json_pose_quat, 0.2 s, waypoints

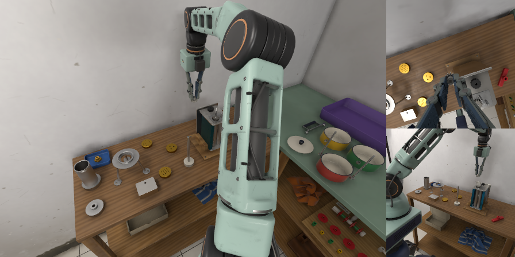R 589 -234 255, 7 -1 -100, -9 -100 0, 14. Base. Camera -6 95 668, 66 -36 -66, -48 -88 0
{"arm": {"position": [0.589, -0.234, 0.255], "rotation": [0.003, 0.998, -0.045, 0.033], "gripper": 0.014}, "base": [0.000, 0.000, 0.000]}

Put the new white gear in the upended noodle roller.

{"arm": {"position": [0.545, -0.261, 0.269], "rotation": [0.000, 0.999, -0.033, 0.029], "gripper": 0.009}}
